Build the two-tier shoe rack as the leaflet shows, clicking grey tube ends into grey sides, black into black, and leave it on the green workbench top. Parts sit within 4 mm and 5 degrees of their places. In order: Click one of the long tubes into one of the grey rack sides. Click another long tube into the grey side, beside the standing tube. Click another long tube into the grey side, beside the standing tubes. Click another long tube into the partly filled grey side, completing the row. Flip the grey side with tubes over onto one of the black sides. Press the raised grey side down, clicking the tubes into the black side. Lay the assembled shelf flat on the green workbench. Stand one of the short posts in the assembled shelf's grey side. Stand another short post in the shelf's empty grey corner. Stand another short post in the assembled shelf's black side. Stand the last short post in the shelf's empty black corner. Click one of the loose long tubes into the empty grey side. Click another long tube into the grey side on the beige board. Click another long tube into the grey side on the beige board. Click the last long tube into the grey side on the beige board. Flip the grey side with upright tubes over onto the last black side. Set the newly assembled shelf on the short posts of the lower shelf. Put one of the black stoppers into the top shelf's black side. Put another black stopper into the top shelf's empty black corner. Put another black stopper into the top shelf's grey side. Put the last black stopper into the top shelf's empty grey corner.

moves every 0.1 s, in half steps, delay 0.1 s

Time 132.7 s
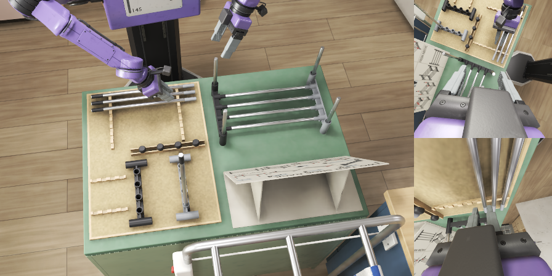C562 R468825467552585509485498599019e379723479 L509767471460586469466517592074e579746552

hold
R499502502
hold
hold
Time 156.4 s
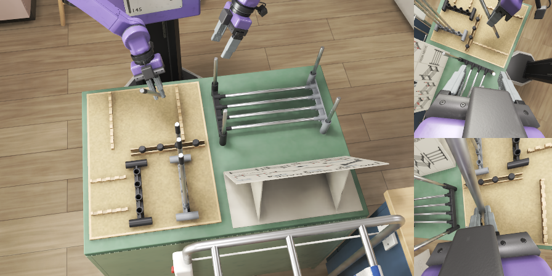C562 R464799445532582452407518467011e382707497 L509767471460586469466517592074e579746552

R548498355446466496500e532542438
R555504345449476495500e527568413
R559508342453486492500e524588400
R556512349459492493500
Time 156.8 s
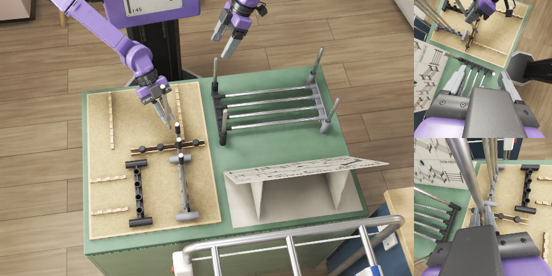C562 R473800419543564437415506448011e388716484 L509767471460586469466517592074e579746552

R545510380468498493500
R530508415478500496500
R517504455487502496500
hold
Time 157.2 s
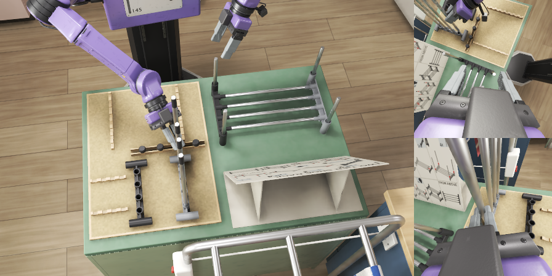C562 R480801402546552428416500446011e392727475 L509767471460586469466517592074e579746552

hold
hold
hold
R500500500
hold
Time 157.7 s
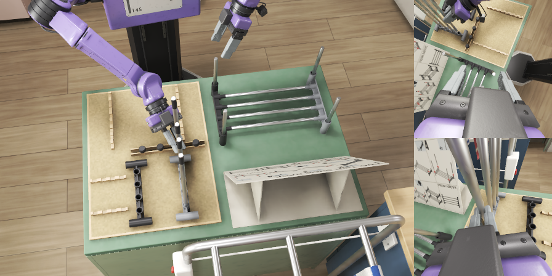C562 R480801402546551428416500446011e391728474 L509767471460586469466517592074e579746552

hold
R500516500
R499534497
R499548497
R499548497
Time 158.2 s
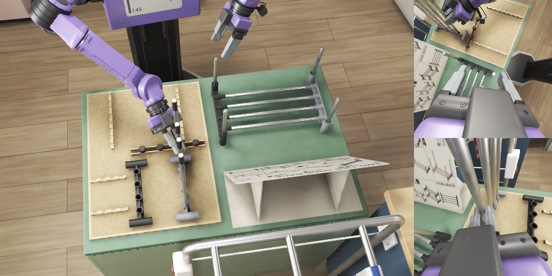C562 R480806401546552428416500446011e392731472 L509767471460586469466517592074e579746552

R500546500
R499544502
R499540502
R499534502
